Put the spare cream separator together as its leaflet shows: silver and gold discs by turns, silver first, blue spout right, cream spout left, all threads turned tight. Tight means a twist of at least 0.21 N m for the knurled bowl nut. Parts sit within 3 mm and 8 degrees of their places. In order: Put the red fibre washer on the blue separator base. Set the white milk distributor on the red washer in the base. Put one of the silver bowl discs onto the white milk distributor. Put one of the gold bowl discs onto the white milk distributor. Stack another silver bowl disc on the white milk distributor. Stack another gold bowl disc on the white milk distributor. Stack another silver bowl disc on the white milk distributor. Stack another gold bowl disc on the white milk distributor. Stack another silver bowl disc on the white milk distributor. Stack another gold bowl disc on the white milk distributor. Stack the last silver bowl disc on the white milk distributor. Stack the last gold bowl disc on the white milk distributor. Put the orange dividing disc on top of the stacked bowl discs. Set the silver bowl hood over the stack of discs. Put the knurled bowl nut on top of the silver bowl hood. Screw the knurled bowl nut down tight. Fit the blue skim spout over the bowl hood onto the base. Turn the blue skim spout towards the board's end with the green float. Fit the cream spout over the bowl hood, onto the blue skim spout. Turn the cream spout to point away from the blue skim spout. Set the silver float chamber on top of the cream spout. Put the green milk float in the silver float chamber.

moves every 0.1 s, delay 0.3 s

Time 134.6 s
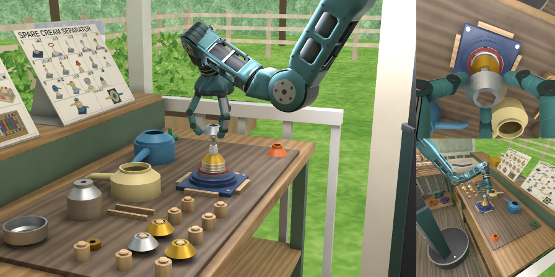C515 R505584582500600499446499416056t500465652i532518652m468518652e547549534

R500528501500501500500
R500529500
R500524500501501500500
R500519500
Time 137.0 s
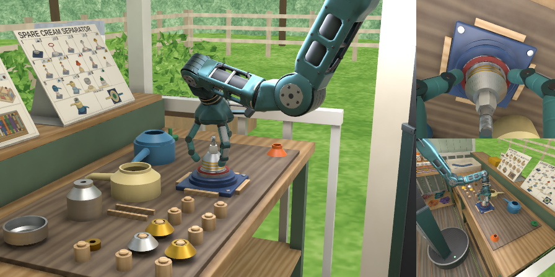C515 R505602582500600500444500417069t500457652i537521652m463522652e550551531

R498459481508497510500
R496467466508493509500
R493479453505490506500
R491492446502488504500
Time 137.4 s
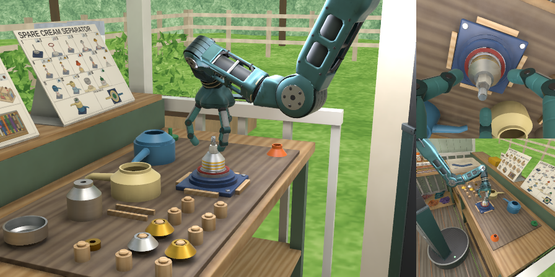C515 R505589580494600505446501416070t500457652i537521652m462522652e551552530

R490500445501487503500
R490506445500486501500
R490509446499486500500
R490512446498485499500
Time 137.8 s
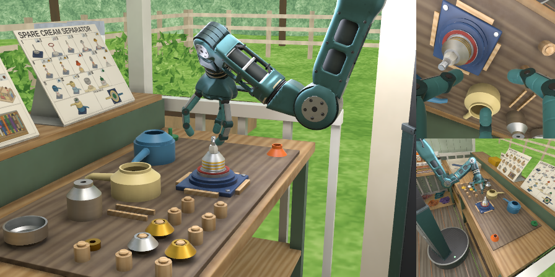C515 R502581560483598510459502409070t500457652i537521652m462522652e558555520

R490514446498485499500
R490516447498485498500
R489517447498484498500
R489517448498484498500
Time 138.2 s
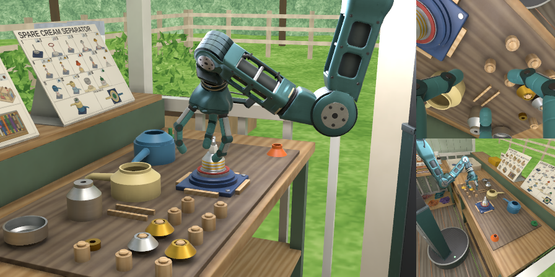C515 R498585536482598506479502402070t500457652i537521652m462522652e564557513

R490518448498485497500
R490519448499486496500
R490520448499486496500
R489520449500487495500
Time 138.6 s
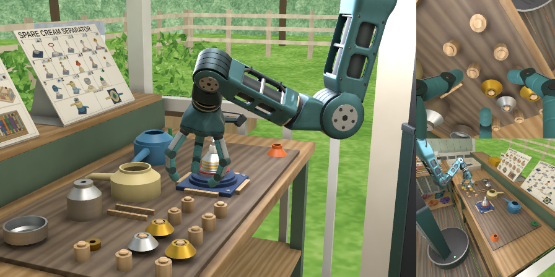C515 R494592513485599501502501400070t500457652i537521652m462522652e564557509

R490520451500488494500
R491516459501491493500
R494512470501494493500
R497506484500496496500
